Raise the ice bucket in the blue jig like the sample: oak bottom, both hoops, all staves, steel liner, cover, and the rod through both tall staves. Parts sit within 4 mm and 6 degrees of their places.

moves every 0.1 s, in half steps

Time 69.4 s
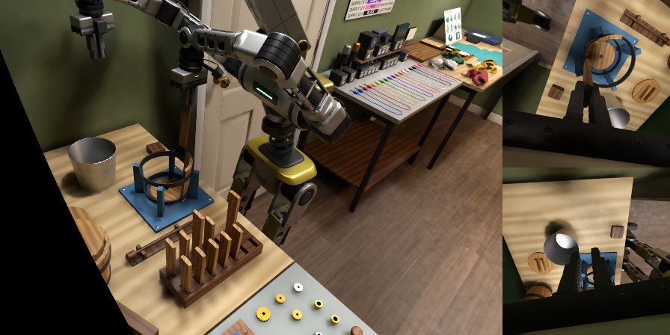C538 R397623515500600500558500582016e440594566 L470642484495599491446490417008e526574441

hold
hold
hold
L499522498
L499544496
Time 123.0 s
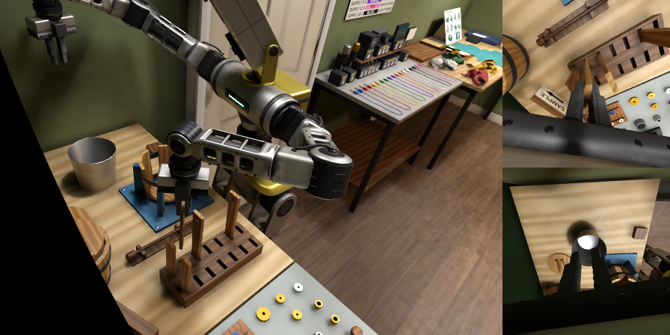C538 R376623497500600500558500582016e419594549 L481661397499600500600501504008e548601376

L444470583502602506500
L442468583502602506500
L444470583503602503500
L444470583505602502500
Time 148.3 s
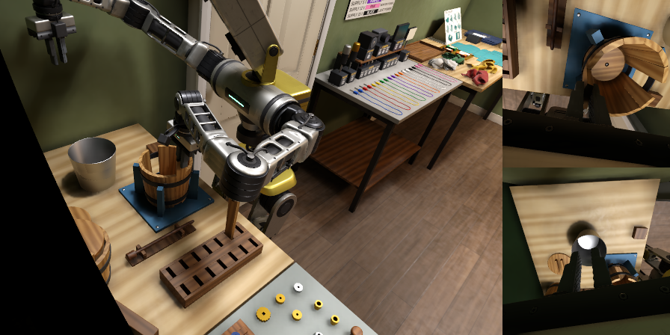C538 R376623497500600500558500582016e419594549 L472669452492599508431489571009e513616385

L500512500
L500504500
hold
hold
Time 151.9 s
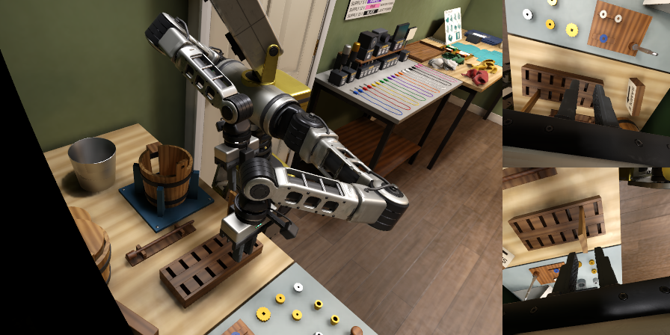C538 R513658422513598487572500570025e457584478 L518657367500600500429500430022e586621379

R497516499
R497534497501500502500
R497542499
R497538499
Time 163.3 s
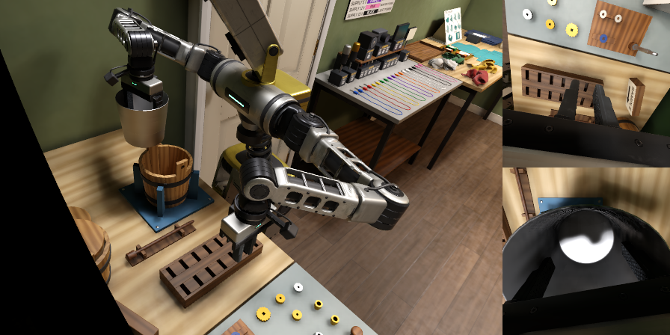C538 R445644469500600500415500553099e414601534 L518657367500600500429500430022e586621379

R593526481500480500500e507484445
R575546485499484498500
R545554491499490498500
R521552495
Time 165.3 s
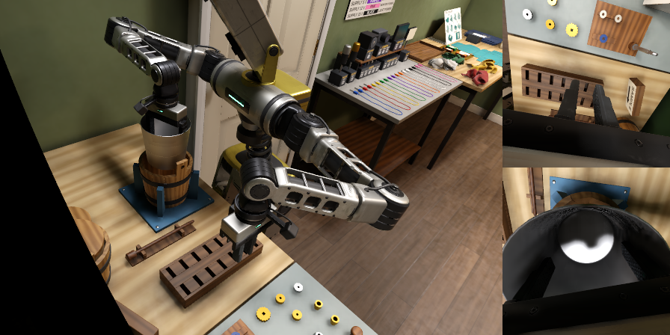C538 R458661466500600500410500544099e414605523 L518657367500600500429500430022e586621379

R500572500e493532492
R502576499e493532492
R503574501
R501566502
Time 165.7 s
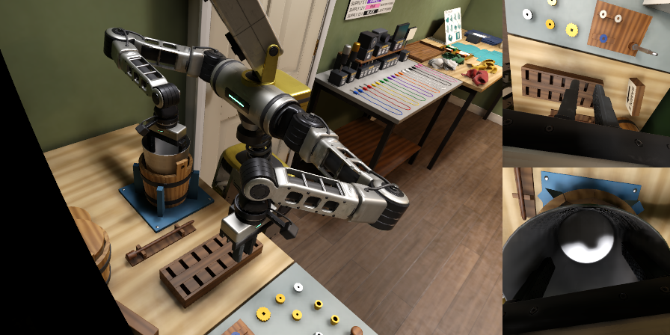C538 R458678466500600500410500544099e412613520 L518657367500600500429500430022e586621379

R500556500
R500542500
R500530500
R500524500
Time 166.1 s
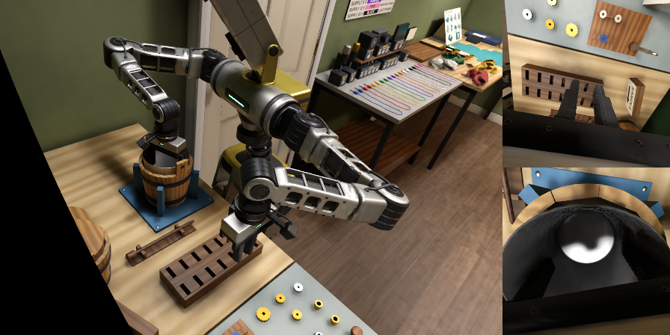C538 R458689466500600500410500544099e412619519 L518657367500600500429500430022e586621379

R500522500
R500512500
R500502500
hold
hold
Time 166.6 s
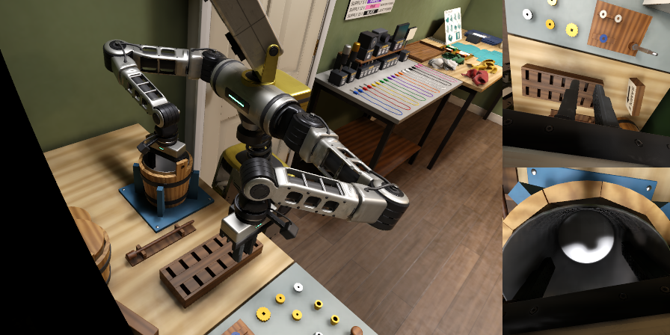C538 R458692466500600500410500544099e412621519 L518657367500600500428500430022e586621379

hold
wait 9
R500498500500500500490
R500498500500500500490
R501500502500500500496
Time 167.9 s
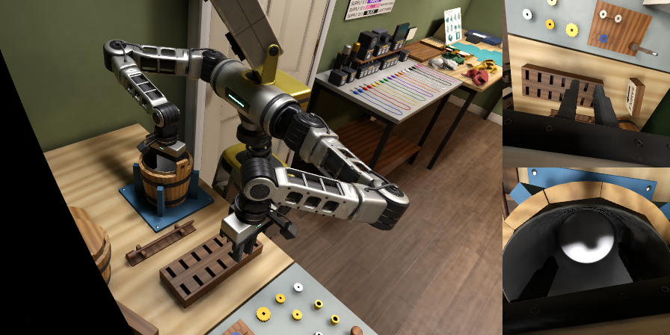C538 R458691466500600500410500544084e412621519 L518657367500600500428500430022e586621379

hold
R500496500
R500474500
R500450500
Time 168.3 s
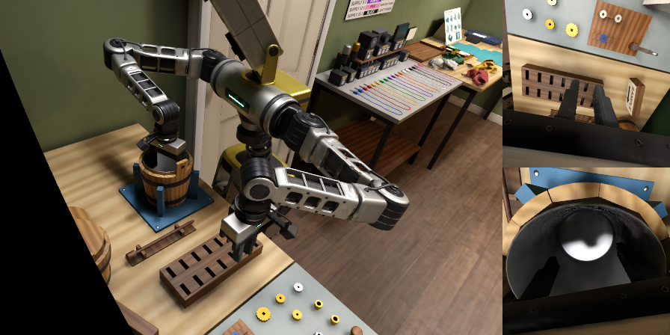C538 R458688466500600500410500544084e412620519 L518657367500600500428500430022e586621379

R500434500
R500430500e506454506
R500428500
R495430498500500500515
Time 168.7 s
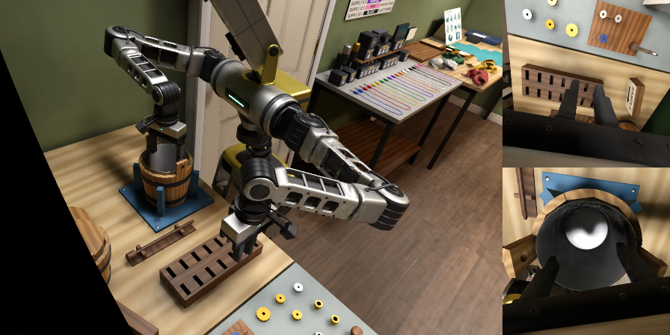C538 R458673466500600499410500544084e413611521 L518657367500600500429500430022e586621379

R471442483498504501500
R446460466496508501500
R426492451495510504500
R416522446493512504500
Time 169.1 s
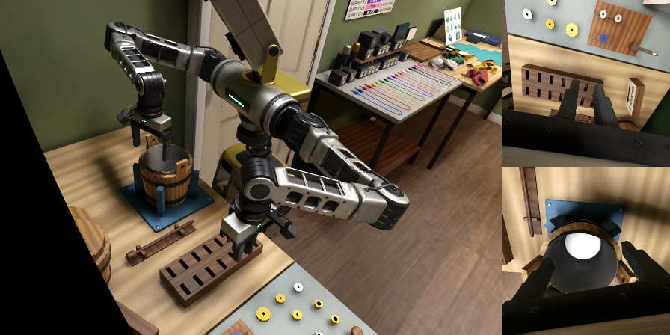C538 R446667458498600497413500549099e413609523 L518657367500600500429500430022e586621379

R412536446491512505500
R409538444490512508500e498520488
R409538444492512507500e500516481
R411536444492512507500
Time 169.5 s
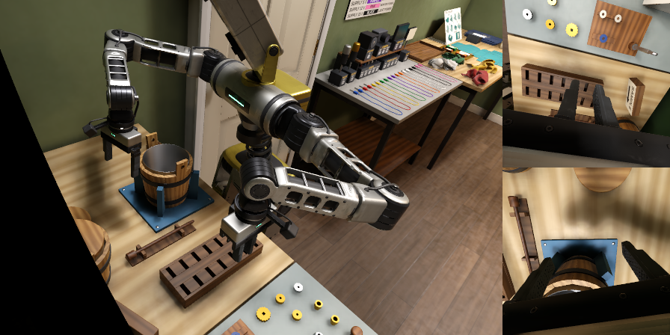C538 R427674446494599491418500557099e412613521 L518657367500600500428500430022e586621379

R411538444490512508500
R409538444490514508500
R411538444492514507500
R411538444492512507500
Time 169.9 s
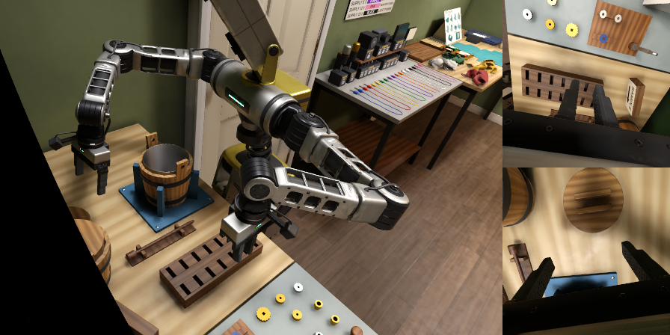C538 R408682434489598486424500565099e413619514 L518657367500600500428500430022e586621379

R411540444492512509500
R414544447492512509500
R432558456494508506500
R451568468496506506500
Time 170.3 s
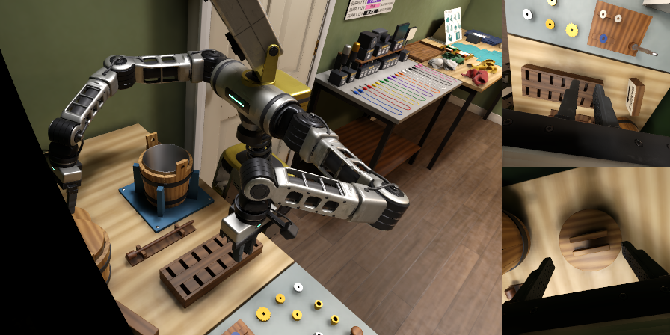C538 R392693423484597483429500570099e417626503 L518657367500600500429500430022e586621379

R470566481
R486556490497502503500
R497534497
hold
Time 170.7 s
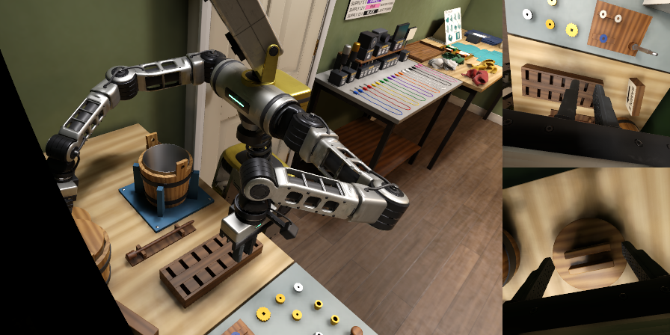C538 R389702421482597482430500571099e419633499 L518657367500600500428500430022e586621379

R502502499
hold
hold
hold
R500520500
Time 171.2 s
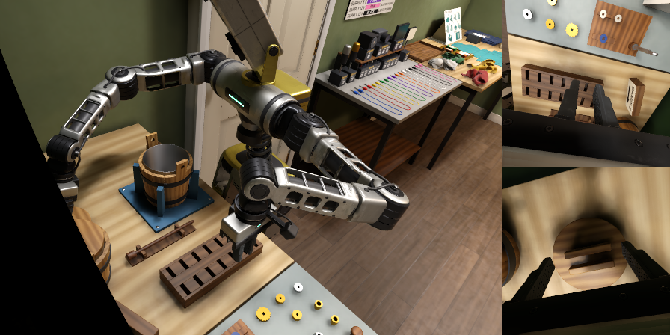C538 R389703421482597482430500571099e419633499 L518657367500600500429500430022e586621379

R498540501
R498546501500498500500
R500538500
R500520500
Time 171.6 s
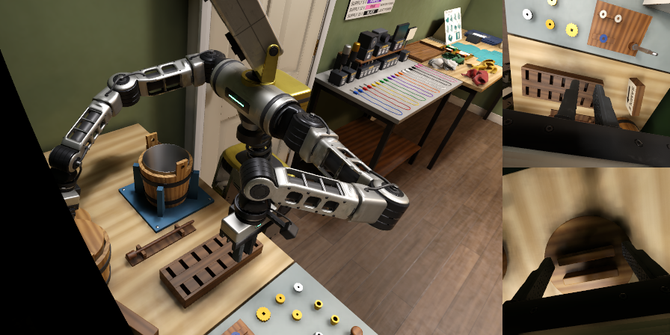C538 R389711421482597482429500571099e421638498 L518657367500600500428500430022e586621379

R500508500
hold
hold
R500498500500500500460
R500498500500500500460
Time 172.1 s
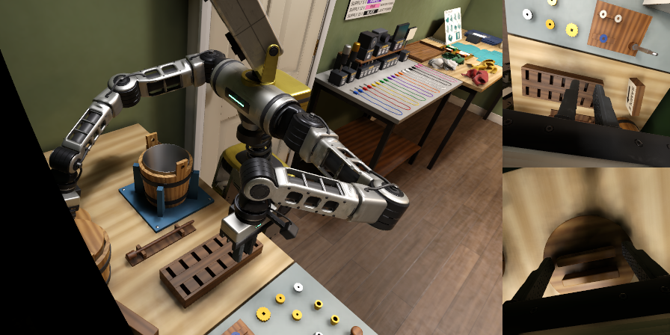C538 R389712421482597482429500570094e421638497 L518657367500600500428500430022e586621379

R500500500500500500460
R500500500500500500490
R500496500500500500490
R501474502500500500490
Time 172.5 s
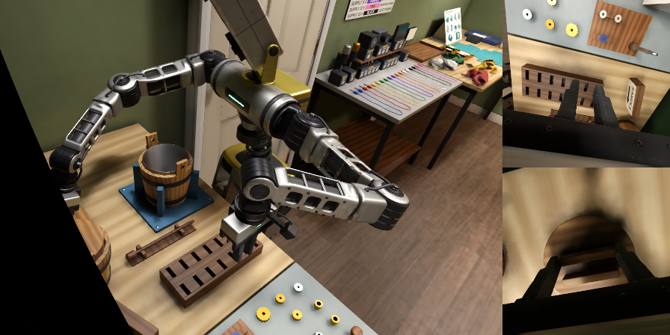C538 R389711422482597482429500570079e421638497 L517657367500600500429500430022e586621379

R500446506
R505422513
R511408520
R522404526
